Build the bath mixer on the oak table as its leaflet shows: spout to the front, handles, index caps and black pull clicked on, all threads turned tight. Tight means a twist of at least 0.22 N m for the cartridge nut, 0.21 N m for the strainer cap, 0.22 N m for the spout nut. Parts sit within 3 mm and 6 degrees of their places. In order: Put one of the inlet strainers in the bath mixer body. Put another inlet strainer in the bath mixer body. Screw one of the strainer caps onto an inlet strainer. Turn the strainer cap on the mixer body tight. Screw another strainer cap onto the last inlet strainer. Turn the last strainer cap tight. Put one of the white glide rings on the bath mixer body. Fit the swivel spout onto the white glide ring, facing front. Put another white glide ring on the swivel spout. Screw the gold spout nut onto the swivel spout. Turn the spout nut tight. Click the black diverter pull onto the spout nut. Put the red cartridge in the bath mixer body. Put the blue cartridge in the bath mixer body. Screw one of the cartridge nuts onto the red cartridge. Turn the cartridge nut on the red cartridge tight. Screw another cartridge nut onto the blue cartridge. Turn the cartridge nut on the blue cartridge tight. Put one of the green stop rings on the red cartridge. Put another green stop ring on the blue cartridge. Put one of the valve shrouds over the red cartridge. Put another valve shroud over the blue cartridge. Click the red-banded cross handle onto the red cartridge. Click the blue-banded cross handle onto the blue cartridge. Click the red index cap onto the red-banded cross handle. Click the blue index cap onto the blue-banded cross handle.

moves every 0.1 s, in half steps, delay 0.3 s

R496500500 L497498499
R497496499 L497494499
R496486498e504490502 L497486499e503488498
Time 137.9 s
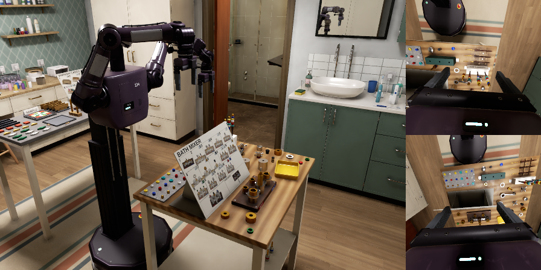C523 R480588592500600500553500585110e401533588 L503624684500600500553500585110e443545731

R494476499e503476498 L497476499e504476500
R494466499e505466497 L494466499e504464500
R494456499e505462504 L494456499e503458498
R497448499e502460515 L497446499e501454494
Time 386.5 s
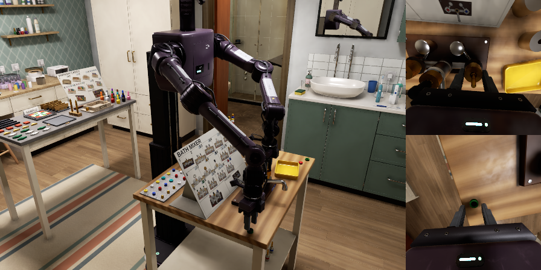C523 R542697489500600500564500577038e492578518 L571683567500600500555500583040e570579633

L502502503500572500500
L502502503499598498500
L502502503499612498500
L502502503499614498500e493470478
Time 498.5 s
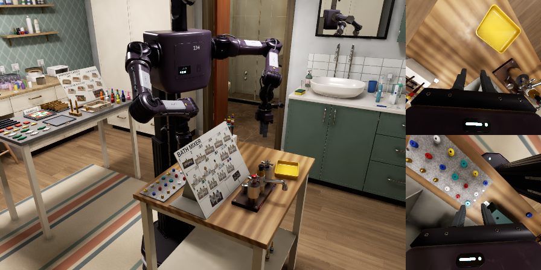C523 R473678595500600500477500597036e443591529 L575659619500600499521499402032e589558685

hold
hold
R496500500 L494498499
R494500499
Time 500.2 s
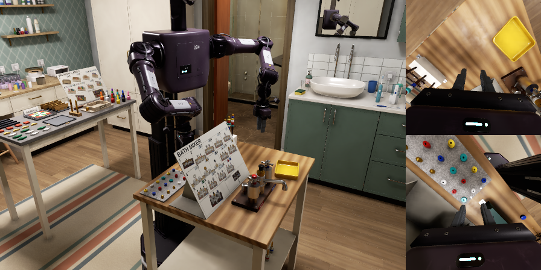C523 R476679600500600500462500592036e456591531 L574659641500600500535500406032e577558708

B483498575
L497498499 B483497574
B483498571
B484498566
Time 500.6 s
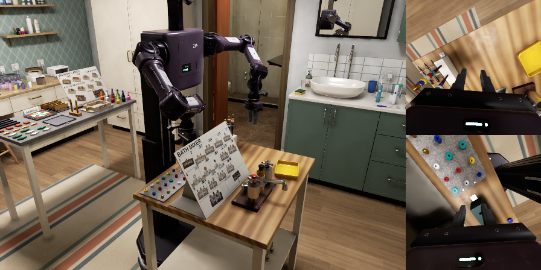C523 R479679610500600500442500582036e475591537 L565659671500600500555500417032e554558737

B486499560
B488499552
B490499542
R501500497 B493499530
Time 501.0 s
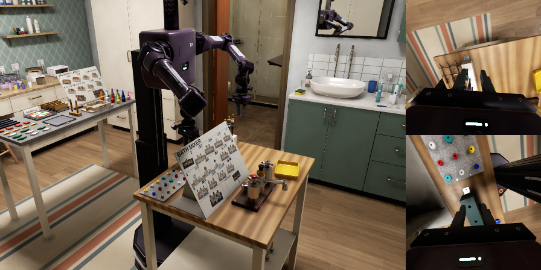C523 R479678618500600500427500568036e491591547 L551659696500600500571500430032e527558758

B496500518
hold
hold
hold
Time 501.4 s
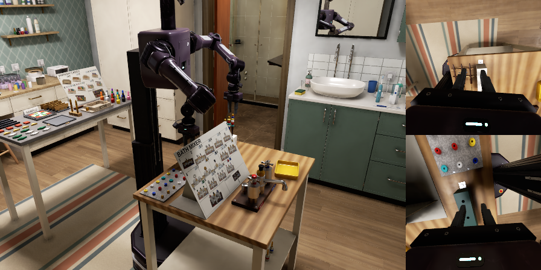C523 R479679622500600500420500560036e497591552 L543659707500600500578500437032e512558766

hold
hold
R497500502
R500504514
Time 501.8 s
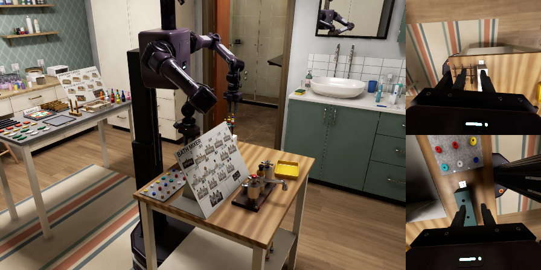C523 R480679622500600500420500560036e497591552 L543659707500600500578500437032e512558767

R504510528500498500500
R509518551500496500500
R514526574500494500500
R515536595500492500500
